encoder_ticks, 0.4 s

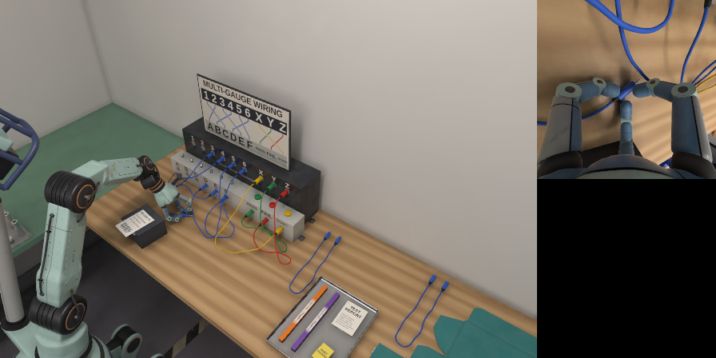R joints -20 9 101 -42 56 159, 523 47 14, 28 -41 -87, -47 -85 24, 21, tips 0 -19 133, 16 9 133, -16 9 133. Torso joints 19. Base. Camera -168 -976 1186, 58 50 -65, 64 -77 -3
1820,2153,3197,1574,2680,3852,21,0,-19,133,16,9,133,-16,9,133,19,0,0,2048

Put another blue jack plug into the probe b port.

1823,2161,3207,1566,2664,3864,0,0,-12,133,10,6,133,-11,6,133,19,0,0,2048
